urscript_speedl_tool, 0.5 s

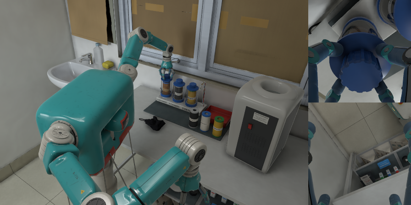R 101 699 513, 0 100 0, 33 0 95, 126, tips 0 -73 123, 72 0 123, 0 72 123, -72 0 123. L 90 815 1611, 1 100 0, 88 -1 -48, 57, tips 0 35 123, 36 0 123, 0 -35 123, -35 0 123. Base. Camera 1020, 0 54 84, 100 0 0

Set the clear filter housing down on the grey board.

speedl(in_tool([0.000, 0.000, 0.000, 0.00, 0.00, 0.00]), a=5) # right
rq_move(0) # right
set_thumb([0.000, 0.000, 0.000]) # right
set_index([0.000, 0.000, 0.000]) # right
set_middle([0.000, 0.000, 0.000]) # right
set_ring([0.000, 0.000, 0.000]) # right
speedl(in_tool([0.000, -0.001, 0.000, 0.00, 0.00, 1.62]), a=5) # left
rq_move(157) # left
set_thumb([0.000, -0.008, 0.000]) # left
set_index([-0.011, 0.000, 0.001]) # left
set_middle([0.000, 0.009, 0.000]) # left
set_ring([0.008, 0.000, 0.001]) # left
set_base([0.000, 0.000, 0.000])
